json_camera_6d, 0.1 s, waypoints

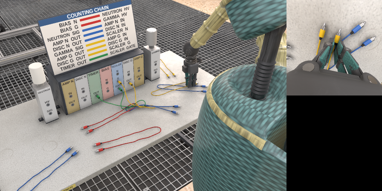R 281 -73 1682, 9 79 61, 38 54 -75, 12. Camera 961, -3 -81 -59
{"arm": {"position": [0.281, -0.073, 1.682], "rotation": [0.921, -0.300, 0.248, 0.378, 0.537, -0.754], "gripper": 0.012}}

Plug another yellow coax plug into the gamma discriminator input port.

{"arm": {"position": [0.268, -0.091, 1.660], "rotation": [0.921, -0.299, 0.249, 0.378, 0.536, -0.755], "gripper": 0.006}}
